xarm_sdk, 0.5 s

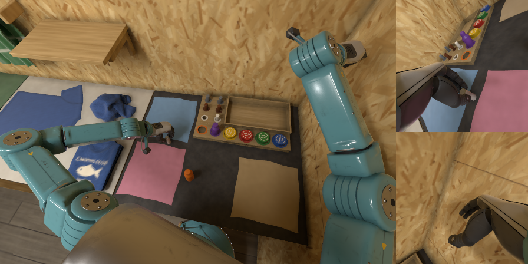R 715 -92 403, 49 -1 -87, 59 -73 34, 58, tips 15 10 124, 21 83 126, 4 83 126. L 414 357 50, 0 0 -100, -95 32 0, 13, tips 15 -32 124, 21 -60 125, 4 -59 126. Base. Camera 189 11 781, 38 28 -88, 50 -86 -6
right.set_servo_cartesian([714.7, -91.6, 402.6, 158.7, -20.4, 46.7])
right.set_gripper_position(510)
right.move_thumb(15.0, 10.3, 124.4)
right.move_index(21.0, 82.8, 125.6)
right.move_middle(4.5, 83.0, 125.6)
left.set_servo_cartesian([414.4, 356.6, 49.9, -179.9, 0.3, -108.9])
left.set_gripper_position(117)
left.move_thumb(15.1, -31.5, 124.4)
left.move_index(21.0, -60.5, 125.2)
left.move_middle(4.2, -58.9, 125.9)
base.move(0.0, 0.0, 0.0)

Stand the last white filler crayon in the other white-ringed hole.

right.set_gripper_position(514)
right.move_thumb(15.1, 10.4, 124.4)
right.move_index(21.0, 83.0, 125.6)
left.set_servo_cartesian([414.4, 356.7, 49.8, -179.9, 0.3, -108.9])
left.set_gripper_position(0)
left.move_thumb(15.9, -40.1, 122.4)
left.move_index(21.0, -56.8, 124.4)
left.move_middle(4.2, -54.9, 124.8)
base.move(-0.2, 0.2, 0.0)
